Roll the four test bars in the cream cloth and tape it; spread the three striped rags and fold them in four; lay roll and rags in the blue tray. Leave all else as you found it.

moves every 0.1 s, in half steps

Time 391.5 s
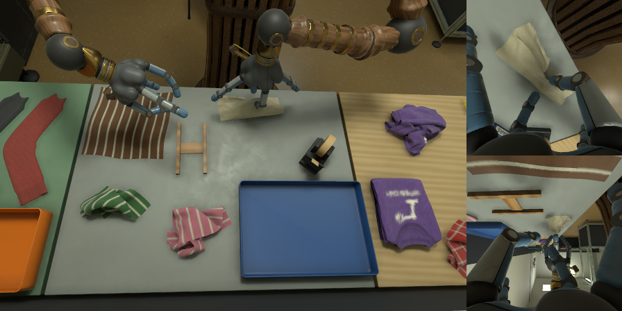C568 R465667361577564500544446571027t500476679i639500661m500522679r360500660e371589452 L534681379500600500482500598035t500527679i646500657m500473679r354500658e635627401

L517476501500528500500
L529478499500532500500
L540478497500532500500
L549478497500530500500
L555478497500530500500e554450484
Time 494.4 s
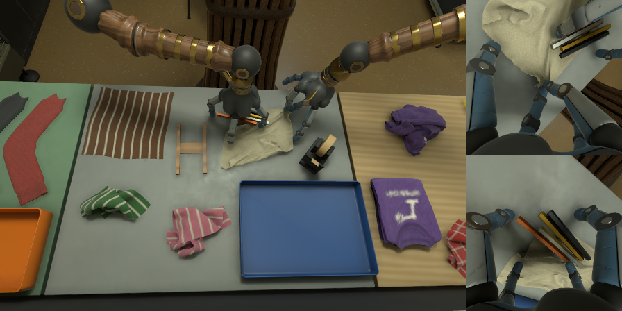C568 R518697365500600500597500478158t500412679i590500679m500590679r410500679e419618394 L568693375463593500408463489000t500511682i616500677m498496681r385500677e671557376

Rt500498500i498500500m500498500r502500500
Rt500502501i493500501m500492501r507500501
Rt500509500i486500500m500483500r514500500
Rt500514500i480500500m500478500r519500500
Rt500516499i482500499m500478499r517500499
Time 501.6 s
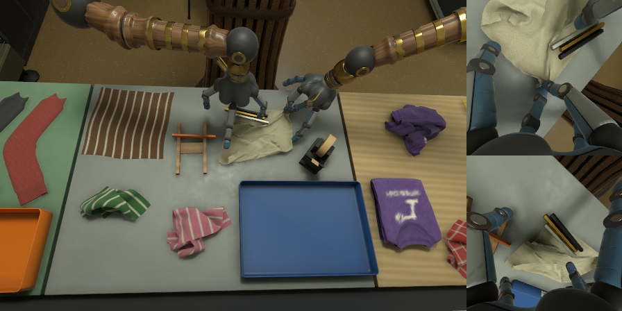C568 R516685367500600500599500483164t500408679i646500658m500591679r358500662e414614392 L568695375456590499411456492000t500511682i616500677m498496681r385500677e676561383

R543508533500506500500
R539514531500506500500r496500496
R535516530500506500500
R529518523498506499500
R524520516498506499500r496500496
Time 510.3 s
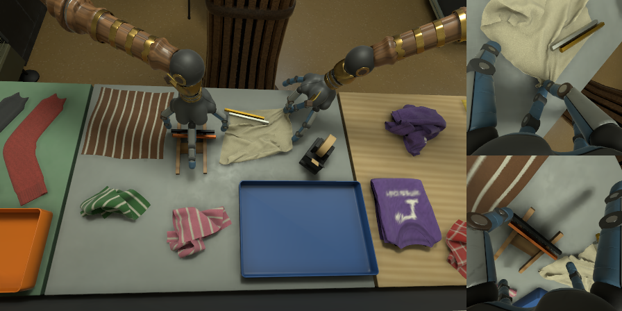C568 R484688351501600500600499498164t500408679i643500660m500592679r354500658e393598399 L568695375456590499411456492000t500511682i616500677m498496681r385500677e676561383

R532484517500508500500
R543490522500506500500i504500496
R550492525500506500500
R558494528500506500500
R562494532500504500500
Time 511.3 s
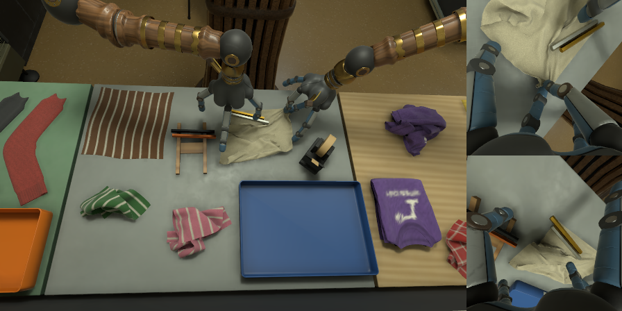C568 R512685365500600500599500486164t500408679i643500660m500592679r354500657e411611392 L568695375456590499411456492000t500511682i616500677m498496681r385500677e676561383

R541506526498504499500
R538512524498504499500
R534516523500504500500
R529518519500504500500
R524520516501504498500
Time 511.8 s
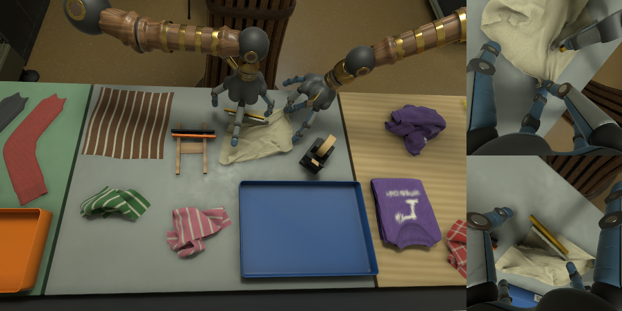C568 R522689370500600500598500482164t500408679i643500660m500592679r354500657e420617391 L568695375455590499411456492000t500511682i616500677m498496681r385500677e676561383

R515520511501504498500
R510522506
R507522503498500499500
R506522502
R504520502
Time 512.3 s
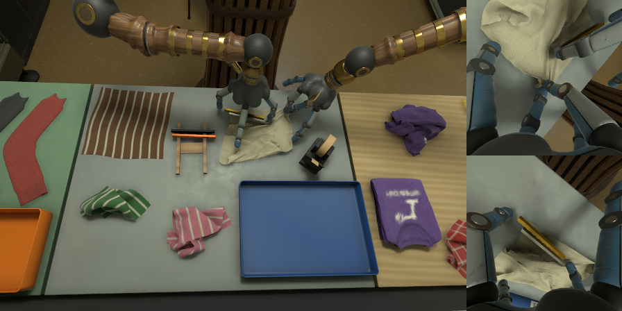C568 R526695372500600500598500480164t500408679i643500660m500592679r354500657e424620392 L568695375455590499411456492000t500511682i616500677m498496681r385500677e676561383

R501516503
R499508502
hold
hold
Rt500502500i503500498m500498500
Rt500507500m500493500
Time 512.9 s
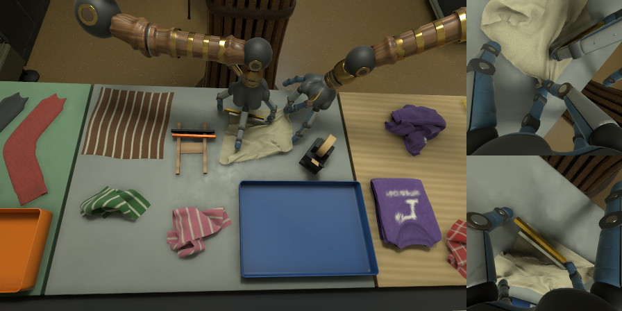C568 R526697372500600499598499480164t500408679i644500659m500592679r354500657e424620393 L568695375455590499411456492000t500511682i616500677m498496681r385500677e676561383

Rt500512500m500488500
Rm500489500
Rt500501500m500495500
Rt500497500i499500501m500494500r501500501
Rt500504500i494500505m500486500r505500504
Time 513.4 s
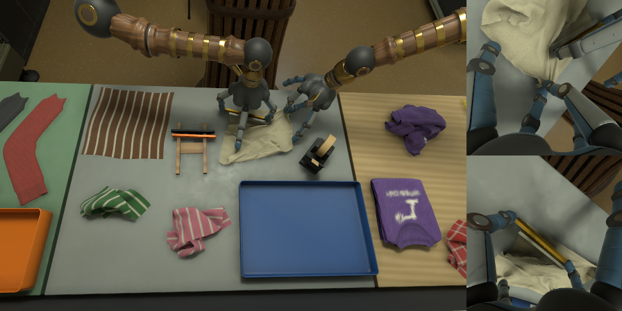C568 R526697372500600499598499480148t500416679i646500658m500583679r354500657e424620393 L568695375455590499411456492000t500511682i616500677m498496681r385500677e676561383

Rt500512500i492500506m500477499r507500506
Rt500515500i492500506m500477499r508500506
Rt500515500i492500506m500477499r508500506
Ri492500505r508500506
Rt500516500i492500505r508500505
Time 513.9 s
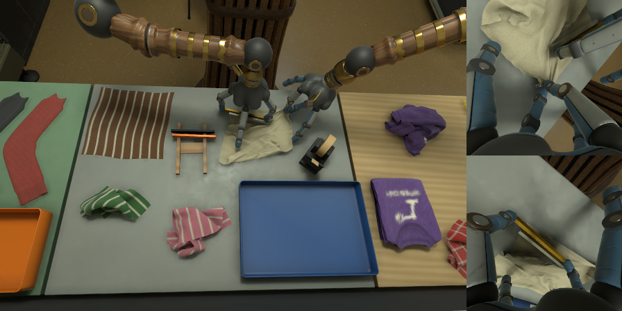C568 R526697372500600500598500480144t500415679i634500667m500579679r365500666e424620393 L568695375455590499411456492000t500511682i616500677m498496681r385500677e676561383

Ri492500505m500477499r508500505
Ri492500504r508500505
Ri493500504r508500505
Ri493500504r509500505
hold
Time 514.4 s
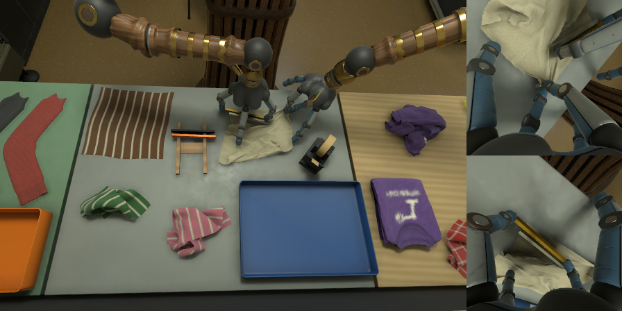C568 R526697372500600499598500480144t500415679i622500673m500579679r378500674e424620393 L568695375455590499411456492000t500511682i616500677m498496681r385500677e676561383

Ri495500503r505500502
R497492501i495500503r504500502
R496484500
R496480500
R495478502
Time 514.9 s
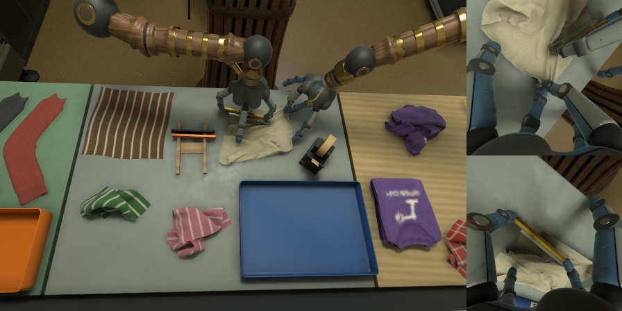C568 R526695371500600499598499480144t500415679i616500677m500579679r384500677e423620392 L568695375455590499411456492000t500511682i616500677m498496681r385500677e676561383

hold
R497494501
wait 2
R499498502
hold
R496494500
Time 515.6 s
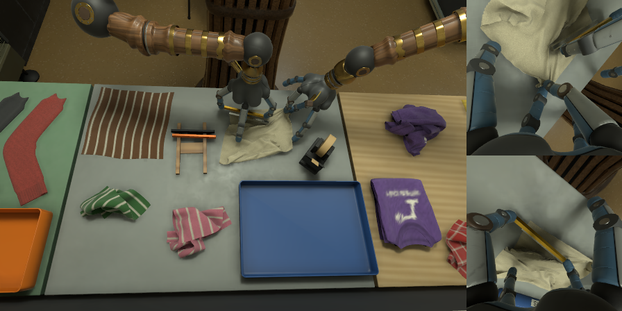C568 R525693371500600500598499480144t500415679i616500677m500579679r384500677e423619392 L568695375455590499411456492000t500511682i616500677m498496681r385500677e676561383

R486490498500498500500
R476484495500496500500
R467480491500496500500
R462482488500496500500
R456486486500496500500
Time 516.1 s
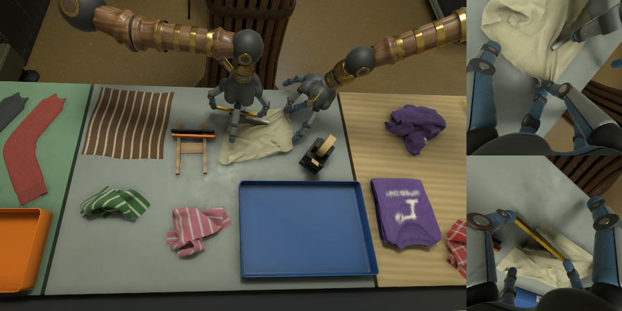C568 R518689369501600499599499484144t500415679i616500677m500579679r384500677e417615392 L568695375455590499411455492000t500511682i616500677m498496681r385500677e676561383

R450490486500494500500
R440496482502492501500
R429500477502492501500
R419500475500494500500
R415500476500494500500
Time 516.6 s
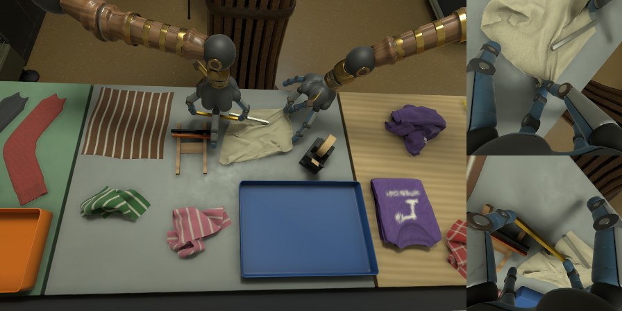C568 R499689363501600500600499490144t500415679i616500677m500579679r384500677e403607396 L568695375455589499411455492000t500511682i616500677m498496681r385500677e676561383

R417498474500492500500
R428500476500492500500
R443500481499492502500
R460504488499494502500
R475506492500496500500
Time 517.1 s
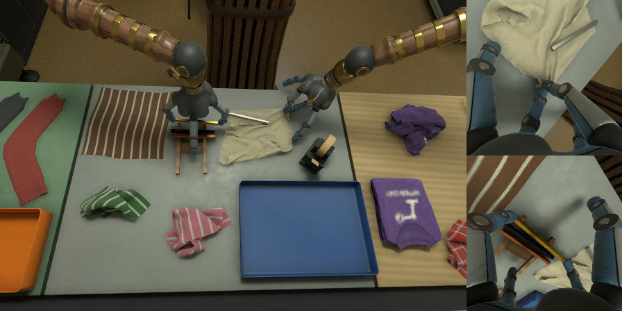C568 R483690357500600500600500497144t500415679i616500677m500579679r384500677e391597400 L568695375456590499411456492000t500511682i616500677m498496681r385500677e676561383

R485510494500496500500
R491514496
R492516499499498502500
R494516500500498500500
R498510499500498500500
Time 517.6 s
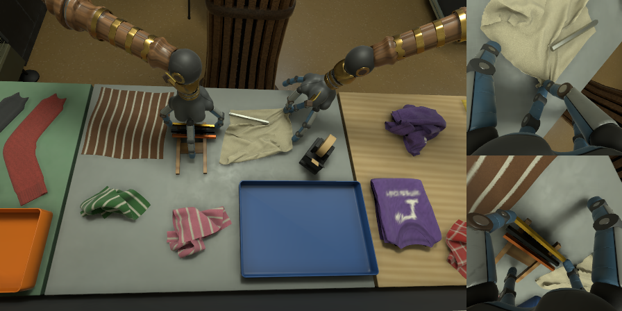C568 R481694356500600500600500500144t500415679i616500677m500579679r384500677e391597401 L568695375456590499411456492000t500511682i616500677m498496681r385500677e676561383

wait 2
R499502502t500512500m499483499
Rt500504500m500494500
Rt500499500m500501500
Rt500499500m500501500
Rt500498500m500502500
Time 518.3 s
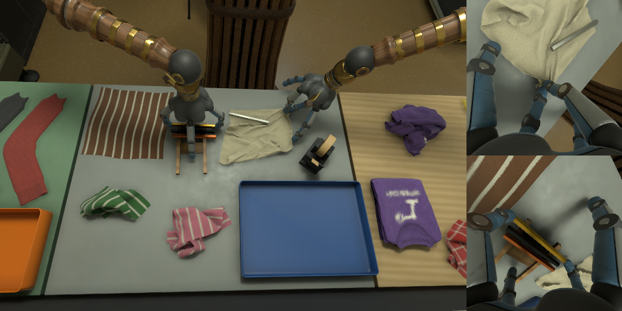C568 R481694356500600500600500500148t500413679i616500677m501581679r384500677e391597401 L568695375456590499411456492000t500511682i616500677m498496681r385500677e676561383

Rt500498500m500502500
Rt500496501m500504501
Ri502500499m500503500r498500499
Rt500496500i516500491m500508500r484500491
Ri520500489m500508500r483500490
Ri520500488r483500490
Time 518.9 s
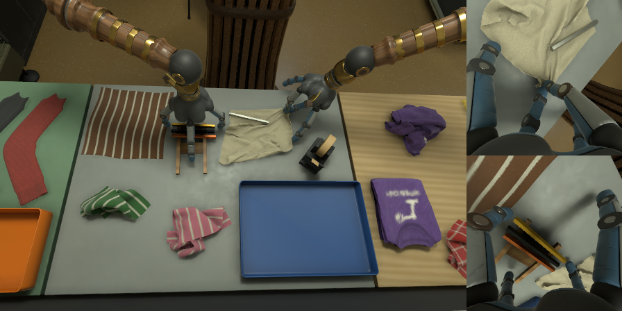C568 R481694356500600500600500500164t500407679i632500668m501591679r370500669e391597401 L568695375456590499411456492000t500511682i616500677m498496681r385500677e676561383

Ri515500489r485500489
Rt500501500i510500492r488500491
Ri505500496r492500493
R499496502i505500496
R503486503r499500499
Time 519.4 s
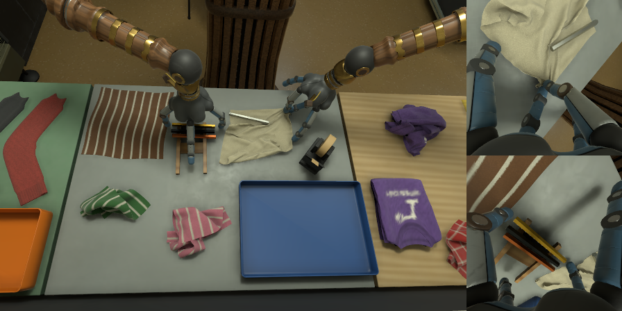C568 R481694356500600500600500500164t500408679i645500659m501592679r358500661e391597401 L568695375456590499411456492000t500511682i616500677m498496681r385500677e676561383

R508476506500502500500
R516468509500504500500i502500498r497500497
R521468511500506500500r496500496
R530476510500508500500
R537486509500508500500
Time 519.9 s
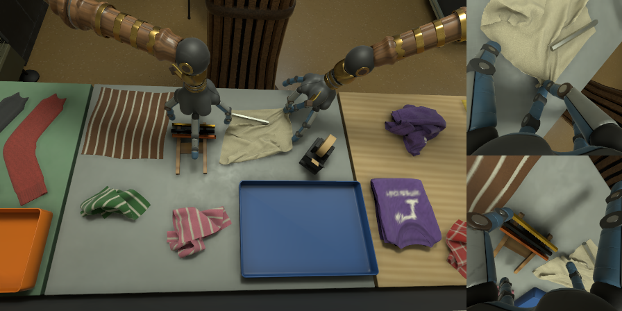C568 R487687358500600500600500495164t500408679i644500659m501592679r358500661e392598399 L568695375456590499411456492000t500511682i616500677m498496681r385500677e676561383

R549492507500508500500
R558494507500506500500
R566494508500506500500
R568494509500506500500
R570494509498506499500
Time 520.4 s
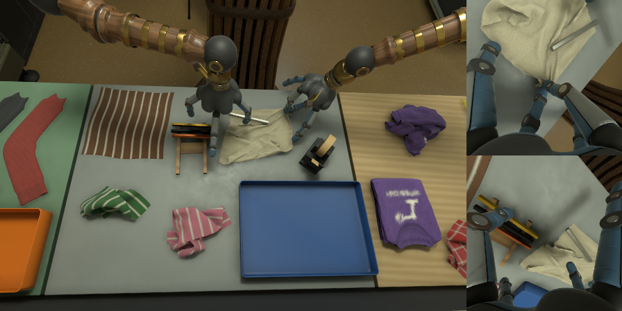C568 R504685359500600500599500488164t500408679i644500659m501592679r358500661e404605393 L568695375456590499411456492000t500511682i616500677m498496681r385500677e676561383

R568496509498506499500
R561496510500506500500
R554498511500506500500
R546502515498506499500
R542508519499504497500
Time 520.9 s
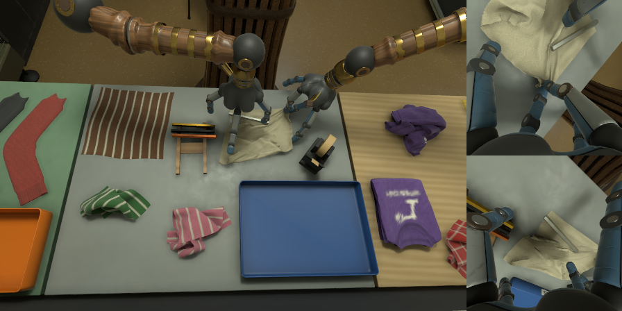C568 R518685362500600500599500483164t500408679i644500659m501592679r358500661e417612387 L568695375455590499411456492000t500511682i616500677m498496681r385500677e676561383

R537512522499504497500
R533516525498504499500
R528520522500504500500e525514497
R521520517500504500500
R514520508
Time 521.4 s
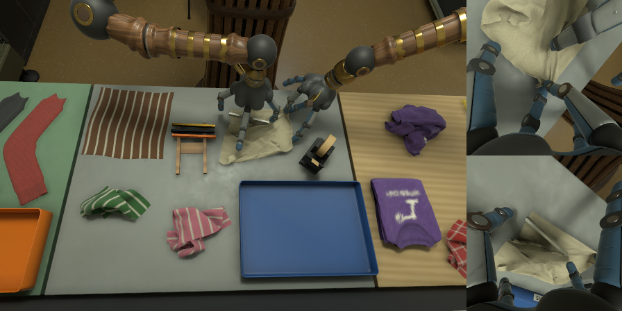C568 R527690367500600500598500479164t500408679i644500659m501592679r358500661e425617387 L568695375455590499411456492000t500511682i616500677m498496681r385500677e676561383

R508522506
R505524504
R506522502
R504518502
R502514501
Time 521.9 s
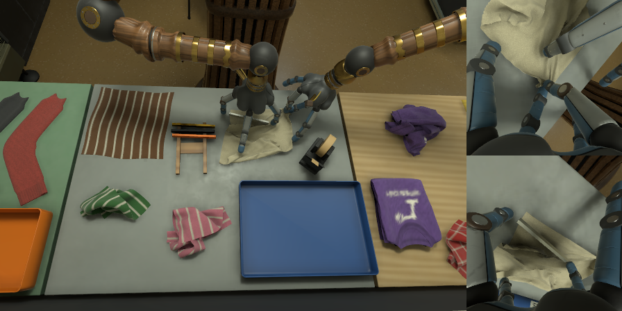C568 R529697367500600500598500479164t500408679i644500659m501592679r358500661e427619388 L568695375455590499411456492000t500511682i616500677m498496681r385500677e676561383

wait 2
Rm499500500
hold
Rt500502500i502500498m500498500r496500496
Rt500508500m500493500
Rt500511500m500489500
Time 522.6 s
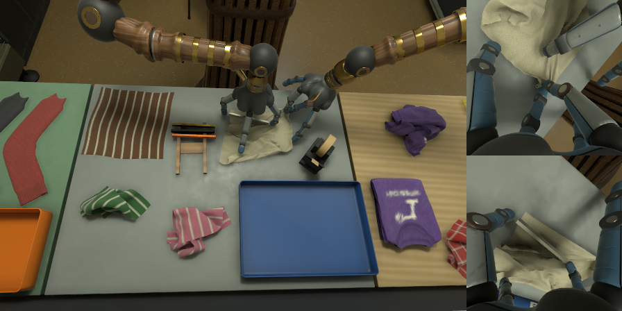C568 R529697367500600500598500479155t500413679i643500660m500588679r358500661e427619388 L568695375455590499411456492000t500511682i616500677m498496681r385500677e676561383

Rt500509500m500489500r496500496
Rt500506500m500501500
Rt500498500i502500498m500495500r496500497
Rt500504500i499500501m500486500r499500499
Rt500510500i495500504m500476499r504500503
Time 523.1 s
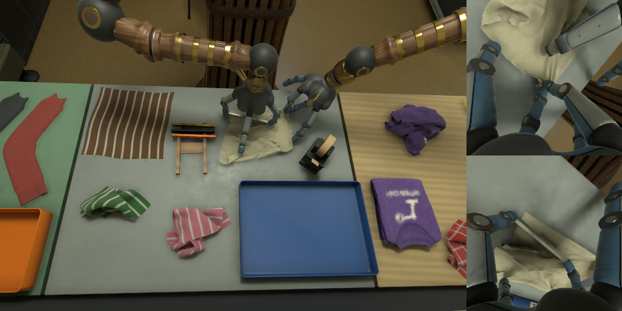C568 R529697367500600500598500479145t500416679i642500661m500581679r357500661e427619388 L568695375455590499411456492000t500511682i616500677m498496681r385500677e676561383

Rt500514500i492500506m500477499r508500506
Ri491500507m500478499r508500506
Rt500515500i492500506m500478499r508500506
Ri492500505r508500505
Ri496500503r508500505
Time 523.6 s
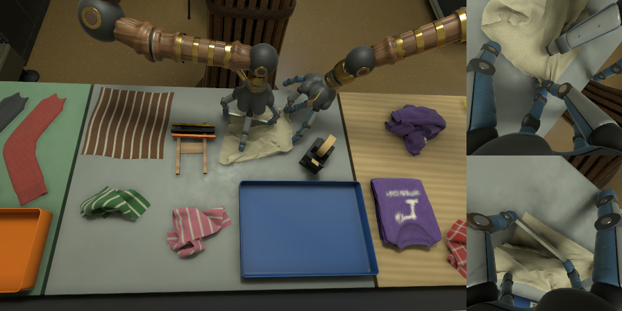C568 R529697367500600500598500479144t500416679i629500671m500580679r370500670e427619388 L568695375455590499411456492000t500511682i616500677m498496681r385500677e676561383

Ri496500502r508500505
Ri496500502r508500505
Ri498500501r507500504
Ri496500502
Ri495500502
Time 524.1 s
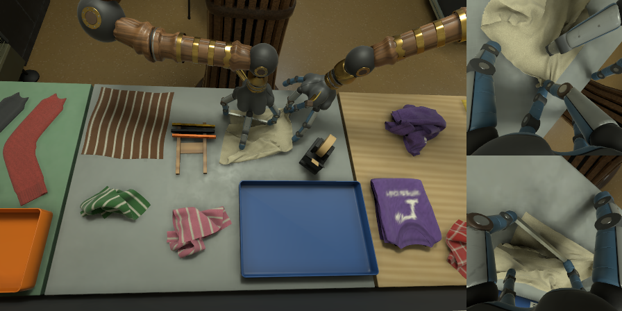C568 R529697367500600500598500479144t500416679i624500673m500580679r380500675e427619388 L568695375455590499411456492000t500511682i616500677m498496681r385500677e676561383

R497492503
R495484502i496500502r502500501
R494480500i495500502
R494480500
R496484500
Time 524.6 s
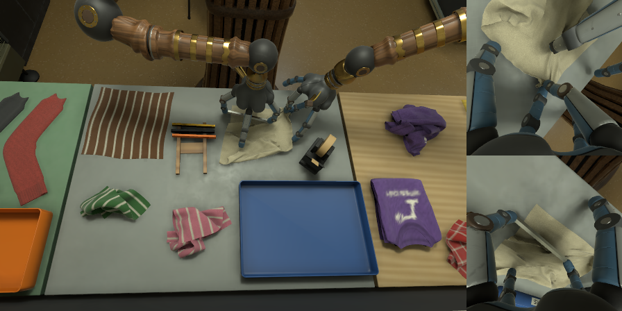C568 R528693367500600500598500479144t500416679i616500677m500580679r381500676e426618388 L568695375455590499411456492000t500511682i616500677m498496681r385500677e676561383

hold
R499498502
hold
R497498501
R491494496
R482488492500498500500
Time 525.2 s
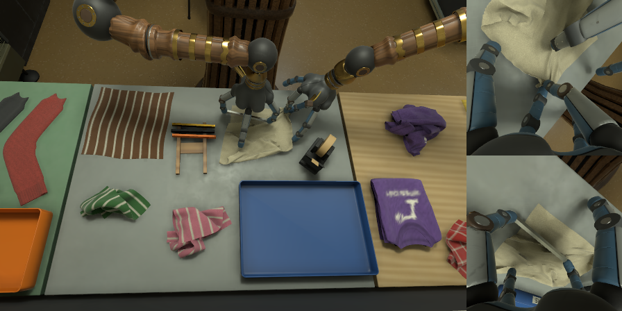C568 R527692366500600499598500479144t500416679i616500677m500580679r381500676e426618388 L569695375455590499411455492000t500511682i616500677m498496681r385500677e676561383

R471482486500494500500
R463480480500494500500
R456482475500494500500
R451488473500494500500
R442492467500492500500
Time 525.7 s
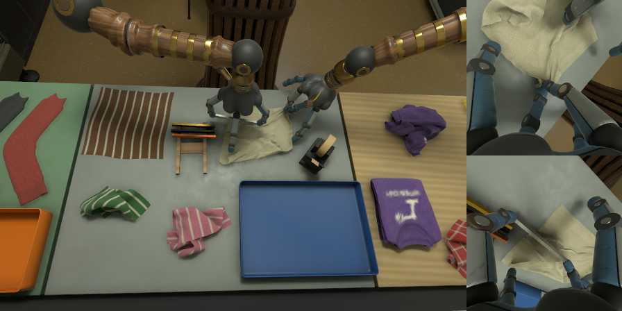C568 R516688359500600499599500485144t500416679i616500677m500580679r381500676e417612387 L568695375455590499411455492000t500511682i616500677m498496681r385500677e676561383

R432496461500492500500
R420498454500492500500
R412500446500494500500
R408500445500494500500
R411500448500492500500
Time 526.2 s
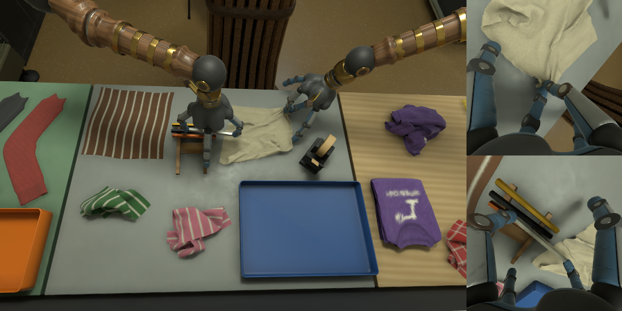C568 R494689346500600500600499493144t500416679i616500677m500580679r381500676e402602391 L568695375455590499411456492000t500511682i616500677m498496681r385500677e676561383

R428500459500492500500
R448500470500494500500
R466504482499494502500
R479508489
R487512495499496502500
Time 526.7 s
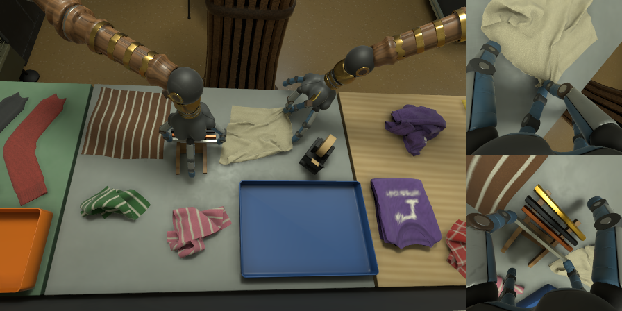C568 R483690339500600500600500498144t500416679i616500677m500580679r381500676e396597393 L568695375456590499411456492000t500511682i616500677m498496681r385500677e676561383

R490516498
R492516499498498499500
R496512500498498499500
R497506501500498500500
hold
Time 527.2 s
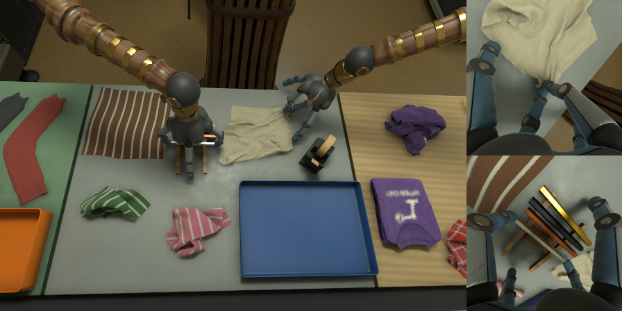C568 R481694338500600500600500500144t500416679i616500677m500580679r381500676e396597393 L568695375456590499411456492000t500511682i616500677m498496681r385500677e676561383

hold
R499502502t500513499m500482499r501500500
Rt500505500m500493500
Rt500499500m500501500r499500500
Rm500501500r499500500
Rt500498500m500501500
Rm500501500
Rt500499501
hold
Rt500501500
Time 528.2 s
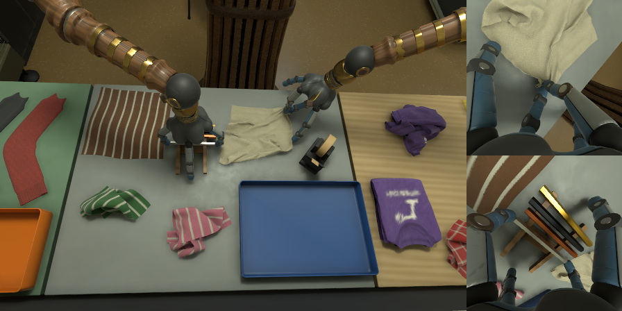C568 R481694338500600500600500500149t500414680i616500677m500583679r381500676e396597393 L568695375456590499411456492000t500511682i616500677m498496681r385500677e676561383

Rt500503499
R499496502t500504499
R500486504t500504500
R502474505e495486491
R502466505t500503500
R502466505t500501500i504500498m500501501r497500498
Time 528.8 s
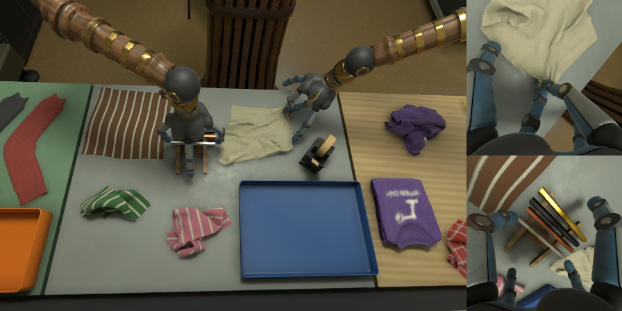C568 R481689339500600499600500500145t500419679i616500677m500584679r381500676e395595393 L568695375455590499411456492000t500511682i616500677m498496681r385500677e676561383

R502478505t500496500i515500492m500507500r486500492
R500490504t500493500i520500488r484500490
Rt500493500i520500488r484500490
Rt500495500i516500489r487500491
Rt500493500i511500492m500499500r488500490
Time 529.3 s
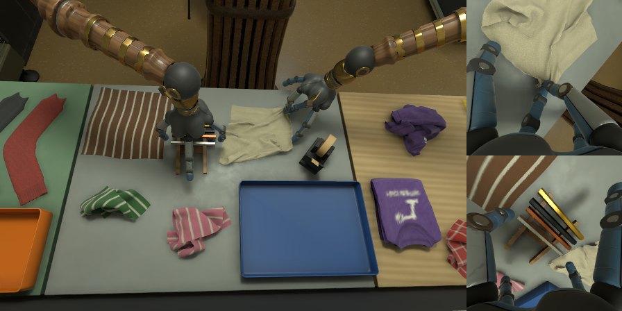C568 R481687339500600500600500500160t500410679i642500661m500590679r359500662e394594393 L568695375456590499411456492000t500511682i616500677m498496681r385500677e676561383

R504496506500496500500t500498499m500493500
R509492510500494500500t500506499m500487500
R514490514500490500500t500513500m500487500
R516488518500486500500t500512500m500488500
R519486523500484500500t500508500m500488500
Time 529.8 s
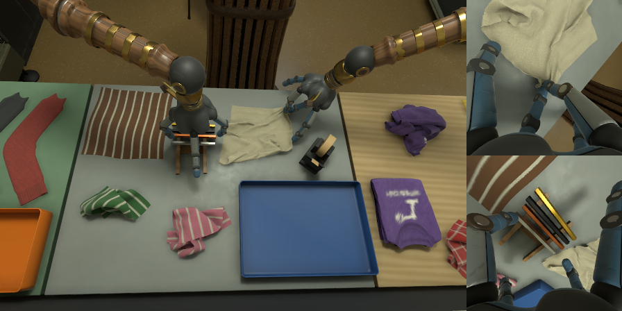C568 R485685342500600500600500509134t500421679i644500659m500574679r358500661e395593391 L568695375456590499411456492000t500511682i616500677m498496681r385500677e676561383

R522484524500484500500t500505500m500488500
R523484527500482500500t500505500m500488500
R523486527500480500500t500508500m500488500
R525486528500480500500t500509500m500488500
R525486528500480500500t500512500m500488500
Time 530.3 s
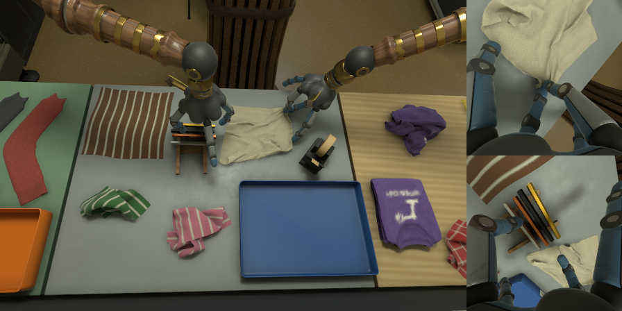C568 R491681349500600499596500527105t500432679i644500659m500556679r358500661e396591388 L568695375456590499411456492000t500511682i616500677m498496681r385500677e676561383

R525486528501480498500t500512500m500488500
R523488527501480498500t500512500m500488500
R523492527500482500500t500512500m500488500
R523496527500482500500t500512500m500488500
R522498524500482500500t500512500m500488500
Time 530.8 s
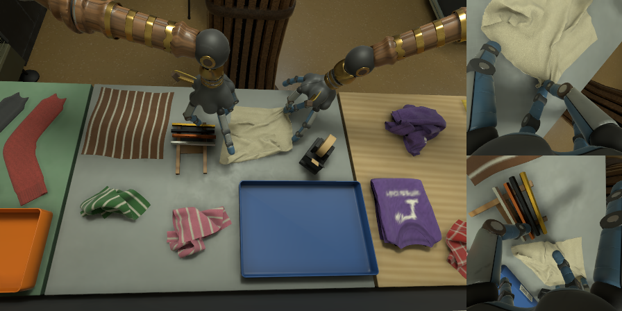C568 R498679356501600499590500544067t500452679i644500659m500538679r358500661e398589384 L568695375456590499411456492000t500511682i616500677m498496681r385500677e676561383

R521498522500480500500t500512500m500488500
R521500522500480500500t500512500m500488500
R523502523500480500500t500512500m500494500
R522502524500480500500t500512500m500495500
R522502524500480500500t500507500m500498499
